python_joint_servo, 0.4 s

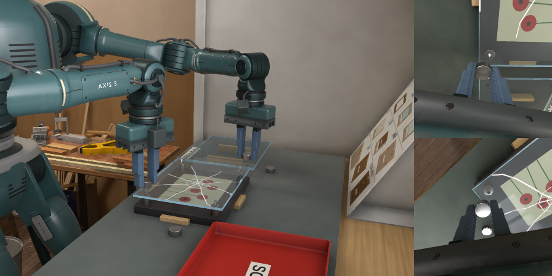R joints 81 33 -86 103 83 -91 -86, 439 -109 92, -1 0 -100, 42 91 0, 24. L joints 79 17 -76 57 75 -94 116, 593 133 91, -1 1 -100, -98 21 1, 24. Torso joints 417. Base. Camera 810 -882 431, -29 91 -28, 95 31 2
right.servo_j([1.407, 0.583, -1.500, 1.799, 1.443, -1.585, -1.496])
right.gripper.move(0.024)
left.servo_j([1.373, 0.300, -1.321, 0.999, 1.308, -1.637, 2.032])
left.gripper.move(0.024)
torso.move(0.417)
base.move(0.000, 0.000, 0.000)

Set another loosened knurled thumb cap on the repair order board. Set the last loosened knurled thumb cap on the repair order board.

right.servo_j([1.389, 0.651, -1.470, 1.776, 1.439, -1.598, -0.702])
right.gripper.move(0.000)
left.servo_j([1.398, 0.275, -1.329, 0.847, 1.317, -1.611, 1.466])
left.gripper.move(0.000)
